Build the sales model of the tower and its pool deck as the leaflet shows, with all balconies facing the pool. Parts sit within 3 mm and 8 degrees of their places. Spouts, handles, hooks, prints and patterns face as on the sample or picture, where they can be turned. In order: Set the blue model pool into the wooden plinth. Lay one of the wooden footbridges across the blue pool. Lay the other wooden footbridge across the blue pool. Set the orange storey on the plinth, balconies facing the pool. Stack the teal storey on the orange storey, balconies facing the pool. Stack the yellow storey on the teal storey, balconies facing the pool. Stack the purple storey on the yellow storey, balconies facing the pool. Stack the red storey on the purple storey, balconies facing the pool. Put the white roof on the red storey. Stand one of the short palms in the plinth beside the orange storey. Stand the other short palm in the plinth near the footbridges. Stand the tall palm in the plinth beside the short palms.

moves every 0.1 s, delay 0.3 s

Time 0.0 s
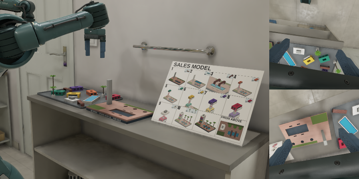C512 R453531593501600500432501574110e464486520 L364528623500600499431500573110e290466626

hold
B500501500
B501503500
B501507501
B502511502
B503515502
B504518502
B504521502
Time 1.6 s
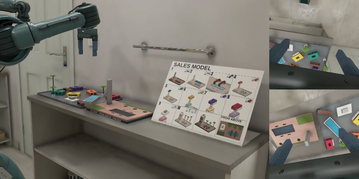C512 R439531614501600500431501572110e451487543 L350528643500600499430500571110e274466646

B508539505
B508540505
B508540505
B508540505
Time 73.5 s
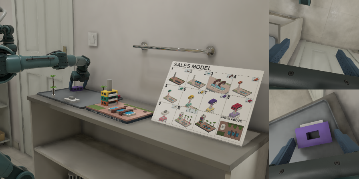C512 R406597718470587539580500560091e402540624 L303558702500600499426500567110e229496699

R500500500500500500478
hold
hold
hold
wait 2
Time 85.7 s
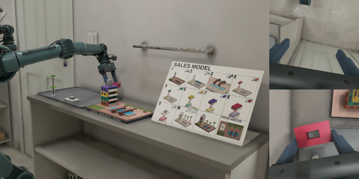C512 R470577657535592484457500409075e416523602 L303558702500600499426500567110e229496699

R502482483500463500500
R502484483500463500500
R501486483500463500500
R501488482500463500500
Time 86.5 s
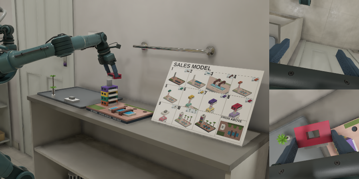C512 R471561641528593525566500425075e422519561 L303558702500600499426500567110e229496699

R499493481500463500500e499505489
R499494480500462500500
R498495480500462500500
R498496479500462500500
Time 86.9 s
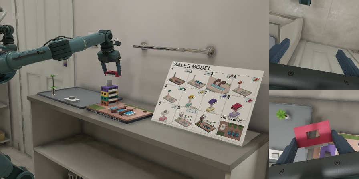C512 R471558634513593535593500464075e422520555 L303558702500600499426500567110e229496699

R498497479500462499500
R499498479500462499500
R499499479499463500500
R499501482499469500500
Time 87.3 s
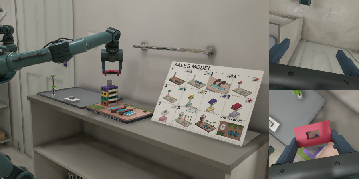C512 R470556624490593537597500525075e422523555 L303558702500600499426500567110e229496699

R499503486500476500500
R499503491500485500500
R500503495500492500500
R500503498500496499500
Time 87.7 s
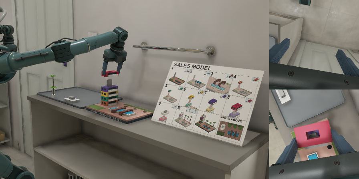C512 R470556617475593528576501565075e423523560 L303558702500600499426500567110e229496699

R500502499
hold
hold
hold
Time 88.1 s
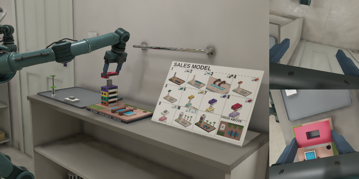C512 R469557616473593526571500571075e423524561 L303558702500600499426500567110e229496699

R500501500
R500504500
R500506500
R500506500
R500505500
R500505500
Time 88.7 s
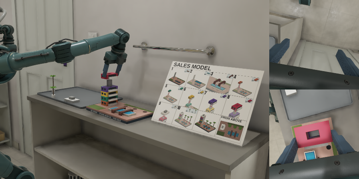C512 R470558615474593526571500571075e423524560 L303558702500600499426500567110e229496699

R500505500
R500505500
R500505500
R500506500
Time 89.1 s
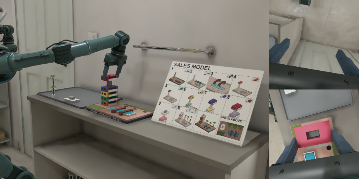C512 R470561615473593526571500571075e424525560 L303558702500600499426500567110e229496699

R500506500
R500506500
R500506500
R500506500e500497499
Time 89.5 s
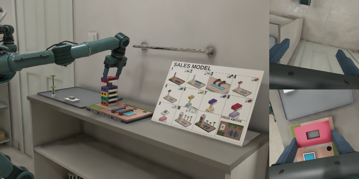C512 R470563615474593526571500571075e424526559 L303558702500600499426500567110e229496699

R500506500e500497499
R500505500e500502498
R500505500e500504498
R500505500
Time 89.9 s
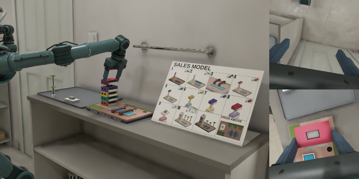C512 R470566615473593526571500571075e424526558 L303558702500600500426500567110e229496699

R500506500
R500505499
R500502499
hold
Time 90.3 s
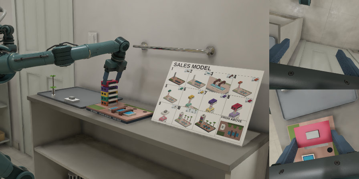C512 R470568616473593526571500571075e424527558 L303558702500600499426500567110e229496699

hold
R500501500500500500510
R500501500500500500509
hold
hold
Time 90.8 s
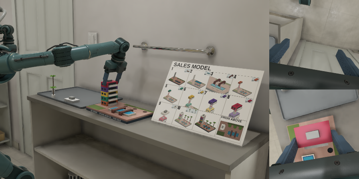C512 R469568615473593526571500571076e424528558 L303558702500600499426500567110e229496699

hold
hold
R503489497500500500511
R503479496500498500500
R490476503501488500500
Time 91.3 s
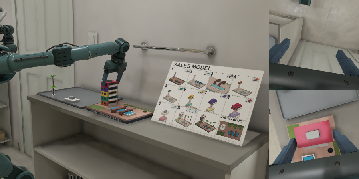C512 R469569615473593526571500571084e424528558 L303558702500600499426500567110e229496699

R473482513501476501500
R460491521501468502500
R453500525501463503500
R451508525501462504500
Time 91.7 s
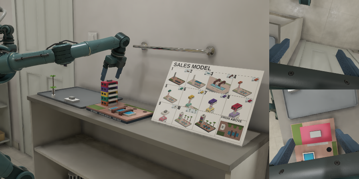C512 R467561616470592524562500578095e424525560 L303558702500600499426500567110e229496699

R451512525500462504500e500500518
R451516525500462504500
R451518525500462503500
R452523525499462503500e499504531
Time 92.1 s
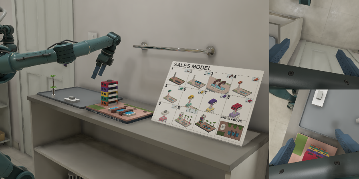C512 R448562626458591505514500599095e424525565 L303558702500600499426500567110e229496699

R455528524499464503500e497501534
R459535522498467503500e495503534
R464540519498471503500
R475538514499479502500
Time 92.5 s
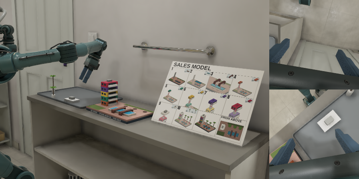C512 R425572638459588477453501588095e423526579 L303558702500600499426500567110e229496699

R486532508500488501500
R494523503
R498513501500499500500
R500506501
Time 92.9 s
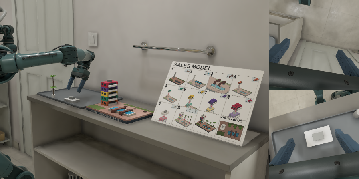C512 R414588644466587463427501568095e422531591 L303558702500600499426500567110e229496699

R501503501
R501502500
hold
hold
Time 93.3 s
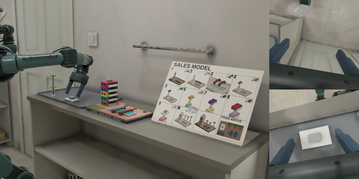C512 R413591644467586462426501567095e422533591 L303558702500600499426500567110e229496699

hold
R500505500
R500510500
R500514499
R500513500
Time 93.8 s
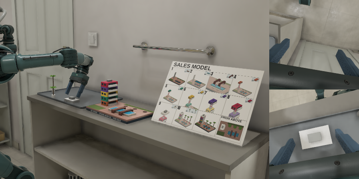C512 R413592644467587463426501567095e422533591 L303558702500600499426500567110e229496699

R500511500
R500508500
R500504500
hold
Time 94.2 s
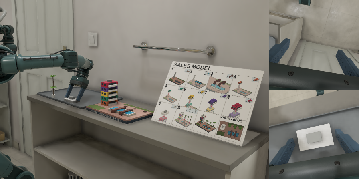C512 R413598644467586462426501567095e422536592 L303558702500600499426500567110e229496699

hold
R500500500500500500478
hold
hold
hold
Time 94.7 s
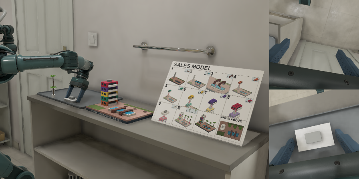C512 R413599644467587462426501567095e422537592 L303558702500600499426500567110e229496699

hold
hold
hold
R500500500500500500490
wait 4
R500488500
R501475499500501500500
R506462497500505500500e501482491
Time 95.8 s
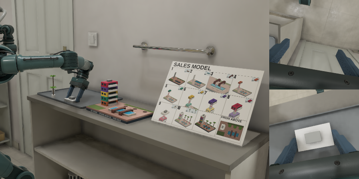C512 R413599644467587462426501567080e422537592 L303558702500600499426500567110e229496699

R512455493500510500500e501477485
R522452489500519500500
R530455484500527501500
R537460480500533501500
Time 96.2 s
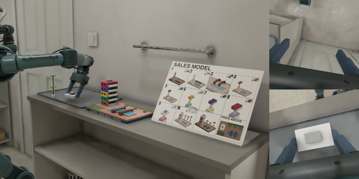C512 R415587643465587464430501571080e422530588 L303558702500600499426500567110e229496699

R540467479499535500500
R543473479499537500500
R544477478500538500500
R545482478500538500500
